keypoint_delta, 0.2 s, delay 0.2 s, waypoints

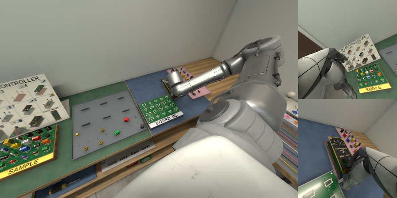R 186 578 576, 1 100 0, 53 0 85, 14, tips 16 29 122, 18 72 124, 7 47 80, -11 43 71. L -600 217 109, 0 100 0, 63 0 -77, 104, tips 9 10 133, 25 -112 135, 6 -113 135, -11 -113 131. Base. Head -39 48. Camera 636, 0 75 66, 100 0 0

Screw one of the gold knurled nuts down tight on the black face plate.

R501500499497501497499500507t500500500i500500500m500500500r500500500 L499501501 B500501500 E501500
